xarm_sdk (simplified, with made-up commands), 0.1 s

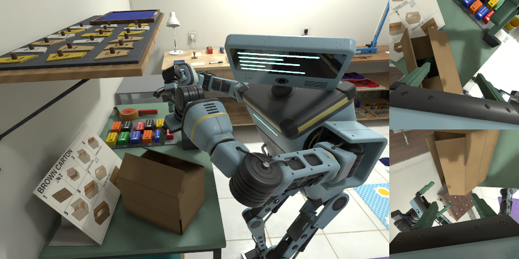R 457 -201 328, 18 83 -53, -33 -46 -83, 80. L 484 -55 319, 15 -44 -88, -95 -32 0, 110. Base. Camera 627 700 802, -23 -83 -51, -96 29 -4
right.set_servo_cartesian([456.9, -200.7, 327.9, -122.7, 10.8, -19.2])
right.set_gripper_position(617)
left.set_servo_cartesian([483.7, -55.4, 318.9, 179.9, -27.9, -71.4])
left.set_gripper_position(850)
base.move(0.0, 0.0, 0.0)

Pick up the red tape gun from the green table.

right.set_servo_cartesian([456.3, -200.8, 328.1, -122.7, 10.8, -19.2])
left.set_servo_cartesian([483.4, -55.3, 319.0, 180.0, -27.9, -71.4])
base.move(-7.9, -30.6, 1.9)
